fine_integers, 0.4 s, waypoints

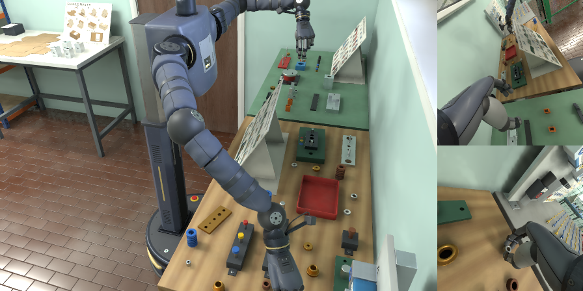R 544 -641 821, 0 0 -100, 55 -83 0, 11, tips 15 35 124, 24 61 126, 7 61 125, -10 41 59, -21 40 53. L 418 399 1093, 0 0 -100, -33 94 0, 57, tips 15 -11 124, 24 -82 125, 6 -83 126, -10 -40 66, -21 -40 59. Base. Camera 563 -1204 1672, -27 78 -56, 95 30 -4
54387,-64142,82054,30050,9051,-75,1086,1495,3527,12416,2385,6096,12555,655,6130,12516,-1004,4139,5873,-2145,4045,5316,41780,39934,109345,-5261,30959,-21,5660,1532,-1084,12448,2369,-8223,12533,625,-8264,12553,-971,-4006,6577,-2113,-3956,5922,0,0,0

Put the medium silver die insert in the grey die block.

54328,-64146,84162,30050,9048,-72,0,1569,4299,12172,2339,5743,12429,633,5846,12416,-1046,4126,5903,-2065,3991,5332,41774,39931,109347,-5260,30959,-22,5640,1525,-1113,12447,2367,-8242,12534,620,-8292,12553,-978,-4018,6537,-2089,-3959,5930,1,0,0
